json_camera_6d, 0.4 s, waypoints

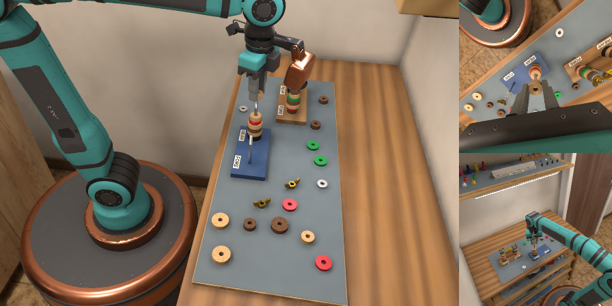R 66 -146 911, 0 71 71, 53 -60 60, 26. Camera 712, 0 -71 -71
{"arm": {"position": [0.066, -0.146, 0.911], "rotation": [-0.849, -0.376, 0.371, 0.528, -0.599, 0.601], "gripper": 0.026}}

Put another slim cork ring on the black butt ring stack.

{"arm": {"position": [0.066, -0.141, 0.917], "rotation": [-0.849, -0.374, 0.373, 0.528, -0.600, 0.600], "gripper": 0.016}}
